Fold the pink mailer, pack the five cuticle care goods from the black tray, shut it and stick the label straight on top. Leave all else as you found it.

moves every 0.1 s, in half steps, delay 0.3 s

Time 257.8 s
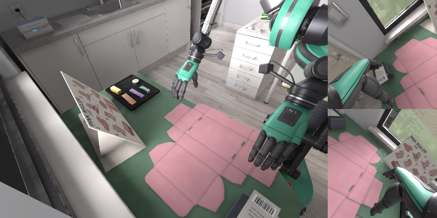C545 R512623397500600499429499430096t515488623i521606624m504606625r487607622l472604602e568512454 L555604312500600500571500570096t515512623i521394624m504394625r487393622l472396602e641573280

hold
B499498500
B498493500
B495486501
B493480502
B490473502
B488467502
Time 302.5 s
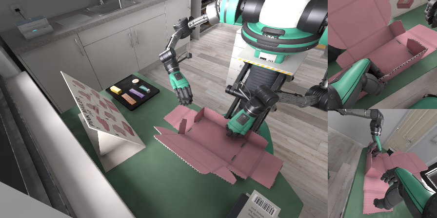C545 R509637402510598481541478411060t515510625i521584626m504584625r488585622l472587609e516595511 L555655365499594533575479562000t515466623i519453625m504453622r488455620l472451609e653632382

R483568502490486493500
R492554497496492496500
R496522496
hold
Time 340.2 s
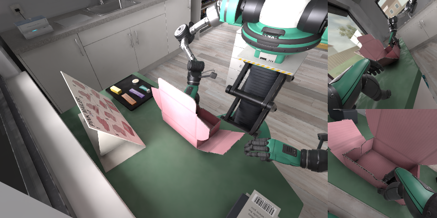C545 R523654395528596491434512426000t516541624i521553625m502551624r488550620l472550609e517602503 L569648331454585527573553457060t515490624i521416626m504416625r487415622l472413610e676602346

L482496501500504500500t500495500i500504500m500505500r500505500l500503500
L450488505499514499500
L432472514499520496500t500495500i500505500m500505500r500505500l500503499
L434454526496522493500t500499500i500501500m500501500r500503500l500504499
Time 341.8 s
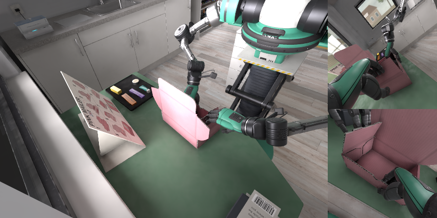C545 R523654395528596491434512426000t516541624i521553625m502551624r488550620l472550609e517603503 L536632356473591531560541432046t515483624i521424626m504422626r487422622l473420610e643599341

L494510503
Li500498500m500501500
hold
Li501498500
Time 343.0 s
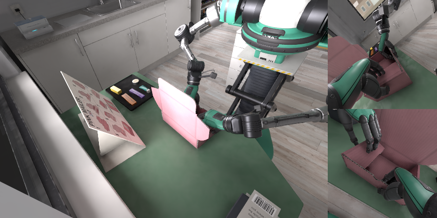C545 R523654395528596491434512426000t516541624i521553625m502551624r488550620l472550609e517603503 L530643361483597520562526426038t515480625i521429625m504427626r487429622l473426610e633598344

L496526504486502488500m500502500
L494534505485500487500t500493499i500506499m500502500r500502500
L496534504488500490500t500490498i500505499m500503500r500503500l500503500
L496528504493500493500t500488498i500505499
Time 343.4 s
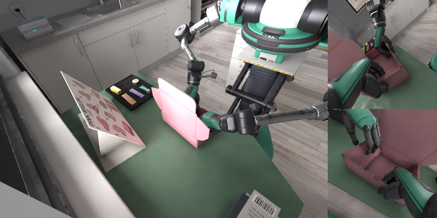C545 R523654395528596491434512426000t516541624i521553625m502551624r488550620l472550609e517603503 L530646360491599511563514424029t516474623i521433625m504429625r487432622l472430610e629596344

L497524503t501487497i500505499m500503499r500502500
L497522503499502499500t501491499i500502500m500501500l500501500
L496520504499502499500t500495499i500499500m500499500r500501500
Lt500497500i500499501m500498501
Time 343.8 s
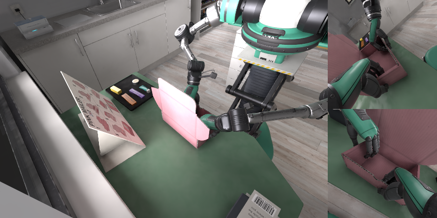C545 R523654395528596491434512426000t516541624i521553625m502551624r488550620l472550609e517603503 L530651360497600504564505423024t515473623i521436624m504432624r487435622l472433610e626596345

L497510503t500498500i500499501
Lt500499500
Lm500499500
Lt501489498i499504499m500501500
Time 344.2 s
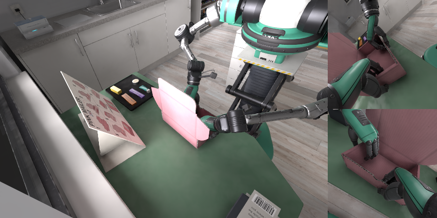C545 R523654395528596491434512426000t516541624i521553625m502551624r488550620l472550609e517603503 L530653360498600502563503422027t515475624i521434625m504432625r487435622l472434610e625596346

L501502499t503475492i499512496m500505498r500502499
L502502496501502501500t503475492
L502502496501504501500t503474491i500514495m500506498r500503499l500503500
L502502496503504500500i500515496
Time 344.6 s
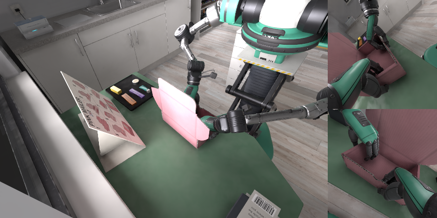C545 R523654395528596491434512426000t516541624i521553625m502551624r488550620l472550609e517603503 L530654360498600502563503422026t515474624i521435625m504432625r487435622l472434610e625597346

L503502494503504500500t503474491i499516495m500506499
L506502495t503474490i499518494m500507498r501504499
L506502495500504500500t503473490i499519494m500508498l500501500
L503500494t503473490i500520494m500508498r501504499l500502500
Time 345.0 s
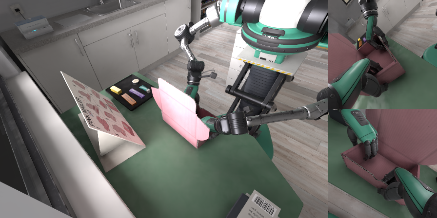C545 R523654395528596491434512426000t516541624i521553625m502551624r488550620l472550609e517603503 L530654359497600504561505421021t515470623i521435625m504434624r487435621l472436610e626597346

hold
L500500500t504473489i499519493m501507498r500502500l500503500
Lt504474488i498516493m500505499l500504500
Lt504473487i498518492m500505498r500502500
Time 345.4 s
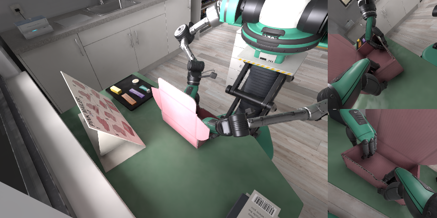C545 R523654395528596491434512426000t516541624i521553625m502551624r488550620l472550609e517603503 L531654358497600504559505420008t515464622i521441624m504440623r488439620l472438610e626597346

R503516503t503525488i499488494m502494497r500499499 Li500517493m500506498l500502500
R503514503501504499500t500502500i500499500m500499500r500499500 L496498504500500500500t504478491i502514496m501504499l500501500
R503510503501506499500t500499500i500501500m500501500r500501500l500501500 L494498503499500499500t504483494i501511497m500503500
R503508503501508499500t500499500i500501500m499502500r500502500l500502500 L496500504497500497500t503487495i499509496m500502499e494490497
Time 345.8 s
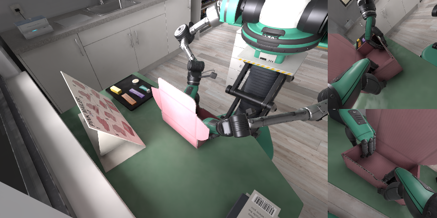C545 R523654395528596491434512426000t516541624i521553625m502551624r488550620l472550609e517603503 L532654358497600504559505420004t514461622i518443624m504442623r488441620l472442610e626597346

R503502503501506499500t500499499i500502500m499503500r500503500l500503500 Lt502489496i499508497m500501499r500499501
R501498501501506499500t500499499i500503500m499504501r500504501l500503500 L499500501496500498500t502490497
R501496501500506500500t500493499i500509500m499512501r500510501l499510500 Lt501492498
R500494500500508500500t500488500i500514501m500516501r500516501l500516500 L500500503497502497500t501493498i499507498m500501500
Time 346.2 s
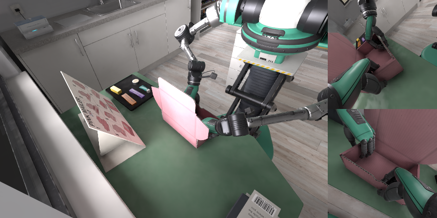C545 R523654395528596490431513429001t516537625i521554625m502552623r488550620l473551609e518603503 L531654358499600503560503420005t515462623i521443625m504442624r488442620l472442610e626596345

R500474497500508506500t499484500i500517500m502522500r499517501l500518500 Lt501492498i499508498m500502500r500501500l500502500
R503434492498506518500t499488501i500511501m503520500r500511501l500512500 L500502500499500499500
R512410483493502528500i500505500m503507500r500508500l500509500
R528418471490500534500t500498500m501498501 Lm500502499l500501500
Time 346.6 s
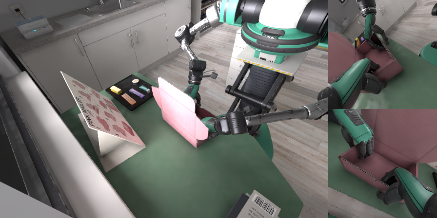C545 R523653395528596490428513432023t516528624i521566625m501566624r488564621l472565609e518604503 L531654358500600501559501419006t515463623i521443625m504442624r488441621l472443610e625595345

R545442458489498535500m500495501r500503500e504526442
R561466448487496536500e514536430
R570482443485494536500e523542424 Ll501501499
R574490442485494536500e531544422
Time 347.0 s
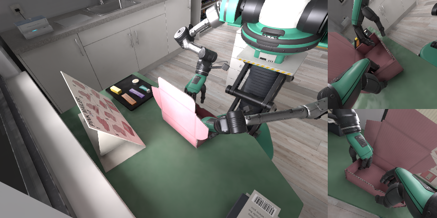C545 R526637391508598484426495433041t515520624i521574625m504576625r488575621l472577609e517604499 L531654358500600500559500419005t515463624i520443625m504443624r488442621l472444610e625595345

R569498444485494533500e534540428
R563514450488496531500e536534439
R547524462489496524500 Ll499500500
R526516481
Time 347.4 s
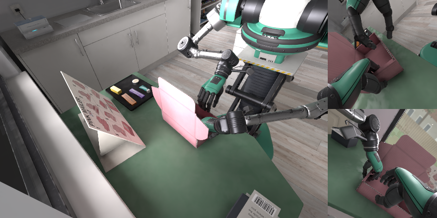C545 R538633379484595475433470432040t515520624i521574625m504575625r488575621l472577609e521612484 L531654358500600500559500419005t515463624i520443625m504443624r488442621l473444609e625595345

hold
hold
R499500501500500500500
hold
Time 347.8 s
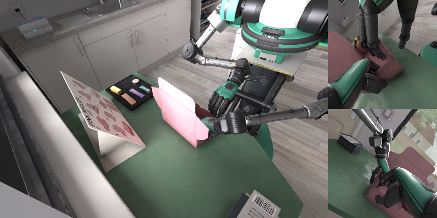C545 R546636372471591469439458433040t515520624i521574625m504575625r488575621l472577609e526617474 L531654358500600500559500419005t515463624i520443625m504443624r488442621l472444609e625595345

hold
R497520500
R496536501500502500500
R496542501
R496536501
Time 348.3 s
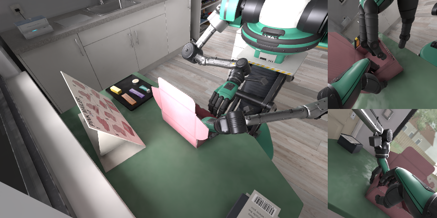C545 R545637372471591469439458433040t515520624i521574625m504575625r488575621l472577609e526618475 L531654358500600500559500419005t515463624i520443625m504443624r488442621l472444609e625595345

R494542503
R490550501
R489550500i501496501 Lt503492498i500508497m500503499l501501500
Ri501494501
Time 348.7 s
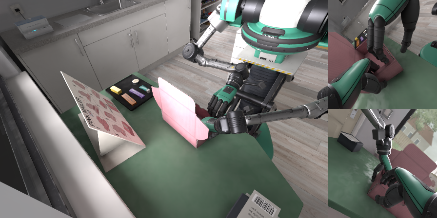C545 R545641373470589467439455435041t515520624i520577625m504575625r488575621l472577609e527618476 L531654358500600500559500420005t514463624i520443626m504443624r488442621l471444609e625595345

Ri500493501
Ri500491501
R487544498
Ri500490501
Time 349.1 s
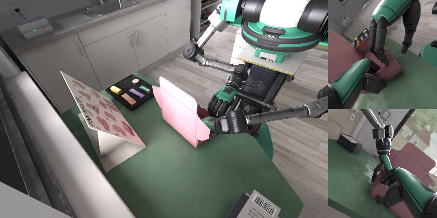C545 R546642373469588463440452436042t515520624i522579625m504575625r488575621l472577609e528619478 L531654358500600500560500420006t514464624i521443625m504443624r488442621l472445609e625595346

R487542498t500497500i499491501m500502500r500502500l500502500e496498493 Lt503494498i500505498m500502499
R490526498 Lt501498500i500502500m500501500
R492506497i499488500l500502500 Lt500501500i500499500m500499500r500499500l500499500
R495486494i499487500 Lt500501500i500499500m500498500r500498500l500498500
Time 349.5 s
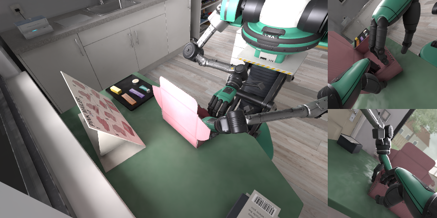C545 R546642373469588463440452436043t515520624i522581626m504575625r488575621l472577609e528619478 L531654358500600500559500420006t514464624i521443625m504443624r488442621l472445609e625595345

R499466496i499488499 Lt500502500i500498500m500498500r500497500l500497500
R504442499i499491499e492488477 L500498500t500502500i500498500m500497500r500497500l500497500
R498426504i500503499e487482480 L500490503t500506500i500493500m500494500r500494500l500493500
R469442526503500497500i501507500e472474517 L497462506500498500500t501511500i500488500m500488501r500490500l500487500
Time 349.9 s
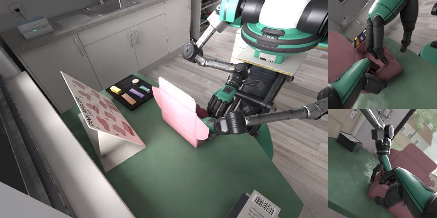C545 R545640372471590468439456434043t515517624i521573626m504577625r488577621l473579610e527618477 L531655358500600500559500419009t514465624i521442626m504442624r488440621l472443609e625595345

R433470548504498496500i501507500e459464565 L491432508500496500500t501513500i500487500m500487501r500488500l500488500
R414486563506498495500i500504500e454450595 L488414508500496500500l500489500
R413488565506498495500i500502500e458440602 L493414510500496500500l500493500
R414488566504498496500e464430602 L506418500501490501500r499499500
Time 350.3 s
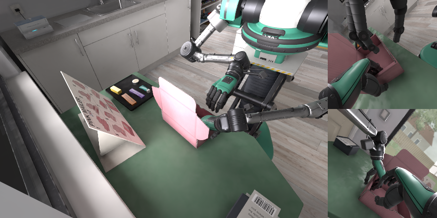C545 R541628376472591469438458433043t515517624i521574625m504577625r488577621l473579609e524615475 L531650358500600500560500420027t514474624i521432626m504432625r488431621l472432609e625594345

R414488563506496497500e471420601 L523430487504484504500
R412490558507496496500e478414591 L544454468507476507500
R408490550509498495500e486412579 L557474458508470509500
R401498540513498493500 L567490454511466509500
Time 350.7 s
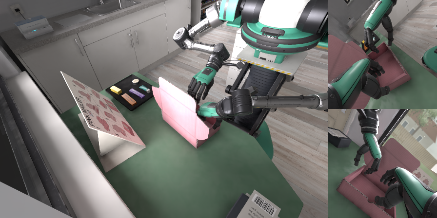C545 R524626389476593472438463431045t515517624i521576625m504577625r488577621l473579609e516604495 L530633359499600500564501424040t515481624i521426626m504426625r488425621l472424609e626588341

R397498530516496494500 L567492454510466510500
R394500524517496495500 L565492453510466510500
R393502523517496495500 L564492454510466510500
R393504523517496492500 L567492454510466510500
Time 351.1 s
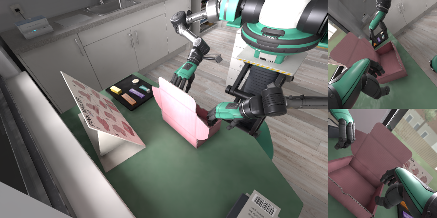C545 R505625399480596479439471427045t515517624i521577625m504577625r488577621l473579609e512587511 L542627351492600505579510439040t515481624i521426626m504426625r487425621l472424609e643587336

R400504522516496494500 L567492454510466510500
R437500515510498496500 L564492454510466510500e593474515
R476498506 L564492454510466510500e587468517
L567492454510466510500e583464521
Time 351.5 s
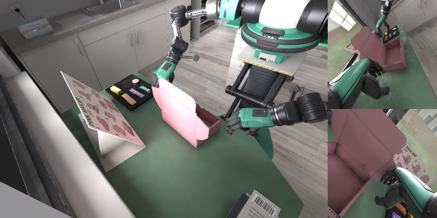C545 R483626404485598490440483422045t515517624i521577625m504577625r488577621l473579609e512580514 L554625341482598509590520461040t515481624i521426626m504426625r487425621l472424609e664587335

L568492456510466510500
L565490456510466510500
L564492457510466510500
L565492456510466510500
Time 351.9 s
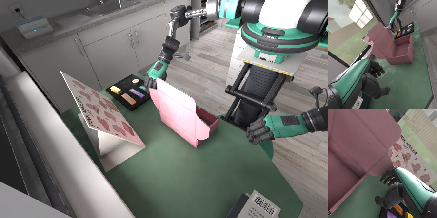C545 R478626406486599493440486421045t515517624i521577625m504577625r488577621l473579609e511579514 L567624332473596510595528486040t515481624i521426626m504426625r487425621l472424609e683581339

L560492458510470510500
L539496472505480506500
hold
hold
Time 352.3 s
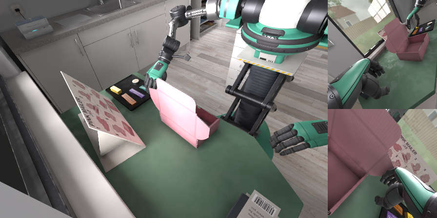C545 R478626406486599493440486421045t515517624i521577625m504577625r488577621l473579609e511579514 L580622322463593508593536511040t515481624i521426626m504426625r487425621l472424609e697571345

L500500500
hold
hold
hold
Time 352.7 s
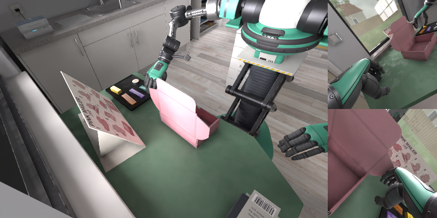C545 R478626406486599493440486421045t515517624i521577625m504577625r488577621l473579609e511579514 L583621320461592508591537517040t515481624i521426626m504426625r487425621l472424609e701567347

hold
L499500501
hold
hold
hold
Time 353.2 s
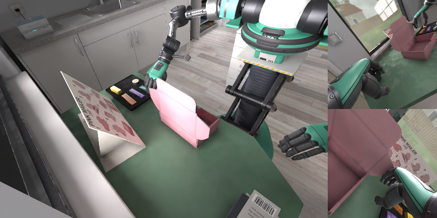C545 R478626406486599493440486421045t515517624i521577625m504577625r488577621l473579609e511579514 L583621320461592508591537517040t515481624i521426626m504426625r487425621l472424609e701567347

B500496499
B499487496
B497474492
B495462488
B495453486
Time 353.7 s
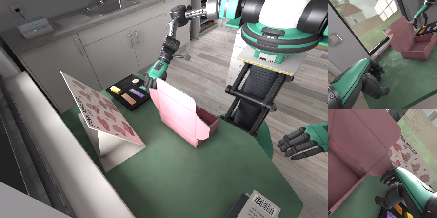C545 R477625407486599493440486421045t515517624i521577625m504577625r488577621l473579609e510579516 L582622321461592508591537516040t515481624i521426626m504426625r487425621l472424609e699567348

R496502507 L496498507 B495451485
B495453486
B495460488
B497471492
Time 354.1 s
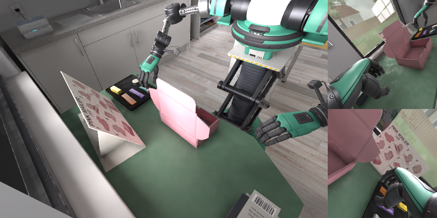C545 R463626427486599493437486424045t515517624i521577625m504577625r488577621l473579609e501579533 L565621337462592509592537513040t515481624i521426626m504426625r487425621l472424609e684567359

B498486495
hold
hold
hold
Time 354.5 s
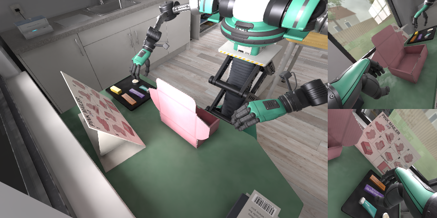C545 R454626441486599493435486425045t515517624i521577625m504577625r488577621l473579609e496579546 L554621349462592510592537510040t515481624i521426626m504426625r487425621l472424609e674567367

R499500501
hold
hold
hold
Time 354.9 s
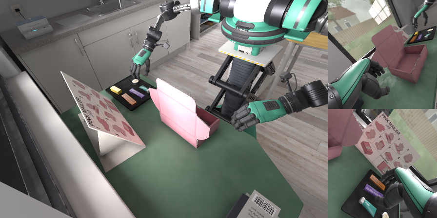C545 R455626441486599494435486425045t515517624i521577625m504577625r488577621l473579609e496579546 L555622348462592510592537510040t515481624i521426626m504426625r487425621l472424609e674567367

R471518478504504496500
R441536461507510493500
R425548449510512490500
R422548449510512493500
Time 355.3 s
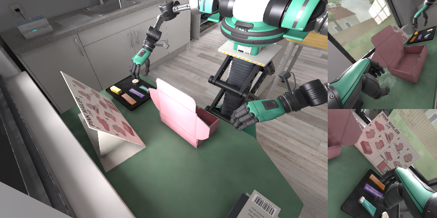C545 R455626441486599494435486425045t515517624i521577625m504577625r488577621l473579609e496579546 L554622348462592510592537510040t515481624i521426626m504426625r487425621l472424609e674567367

R423548450510512493500
R431544454510512493500
R457528470
R483510486503504500500
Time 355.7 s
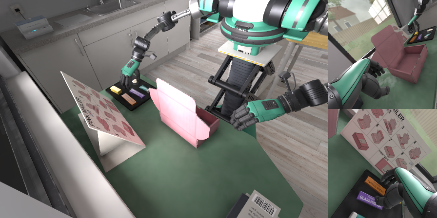C545 R440636431493600501428496430045t515517624i521577625m504577625r488577621l473579609e492589530 L554622348462592510592537510040t515481624i521426626m504426625r487425621l472424609e674567367

R497500500500502503500
hold
hold
hold
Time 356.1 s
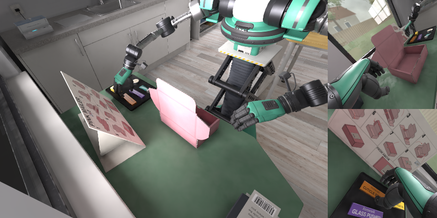C545 R432640426496600506425501434045t515517624i521577625m504577625r488577621l473579609e490593516 L554622348462592510592537510040t515481624i521426626m504426625r487425621l472424609e674567367

hold
R497500500
R496498502
R497498500
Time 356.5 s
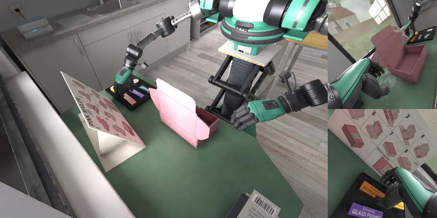C545 R432640426496600505425500434045t515517624i521577625m504577625r488577621l473579609e491593517 L554622348462592510592537510040t515481624i521426626m504426625r487425621l472424609e674567367

hold
hold
R501528501
R501556501
R502560504500498500500
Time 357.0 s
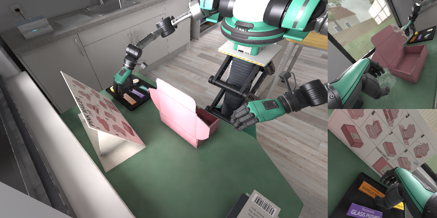C545 R432640426496600505425500434045t515517624i521577625m504577625r488577621l473579609e490593516 L554622348462592510592537510040t515481624i521426626m504426625r487425621l472424609e674567367

R500540503
R500530500
R501528499e501502496
R500516500
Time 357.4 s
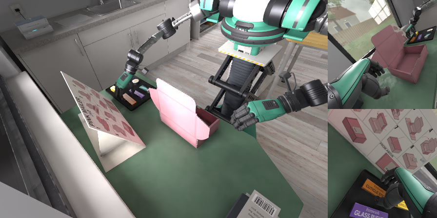C545 R432649426496600505425500433045t515517624i521577625m504577625r488577621l473579609e492596516 L554622348462592510592537510040t515481624i521426626m504426625r487425621l472424609e674567367

hold
hold
hold
Rt500506500i500494500m500494500r500495500l500496500
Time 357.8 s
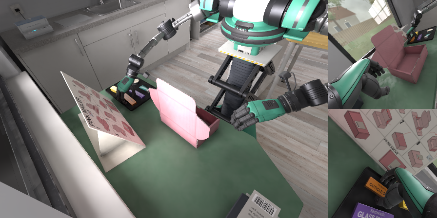C545 R432654426495600505426500433045t515517624i521576625m504577625r488577621l473579609e492596515 L554622348462592510592537510040t515481624i521426626m504426625r487425621l472424609e674567367

R500502500t500511500i500489500m500489500r500489500l500490500
Rt500511500i500487500m500488500r500488500l500489500
Rt500501500i500498500m500499500r500494500
Rt501505499i500498499m500500499r500498500
Rt501513497i499495498m500498498
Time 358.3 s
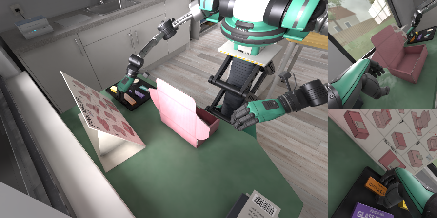C545 R432653426495600505426499433035t515522624i521573626m504571625r488572621l473575610e492596516 L554622348462592510592537510040t515481624i521426626m504426625r487425621l472424609e674567367

Rt501516496i499492498m500496498
Rr500498499
R501494501t501515496i500490498m500493499l500497500
R501478501t500515496
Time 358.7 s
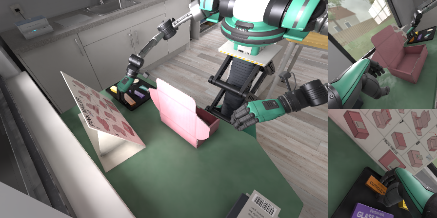C545 R432654426495600505426499433028t515526624i521569625m504569625r487566622l473568610e492596516 L554622348462592510592537510040t515481624i521426626m504426625r487425621l472424609e674567367

R500452500
R499424499m501494498
R500428500
R500458500
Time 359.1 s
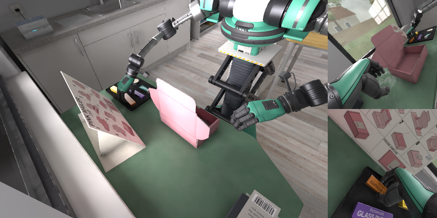C545 R432651426495600505426500433027t516527624i521569625m503568626r487565621l473565610e492595516 L554622348462592510592537510040t515481624i521426626m504426625r487425621l472424609e674567367

hold
hold
hold
R504462498
